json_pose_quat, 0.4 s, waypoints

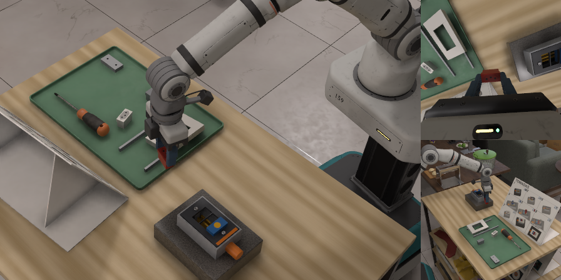R 698 -83 143, 0 0 -100, 16 99 0, 42. Camera 1292 722 1320, -44 -49 -75, -79 61 6
{"arm": {"position": [0.698, -0.083, 0.143], "rotation": [0.001, 0.083, 0.997, -0.001], "gripper": 0.042}}

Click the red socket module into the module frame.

{"arm": {"position": [0.701, -0.039, 0.151], "rotation": [0.001, -0.191, 0.982, -0.001], "gripper": 0.032}}
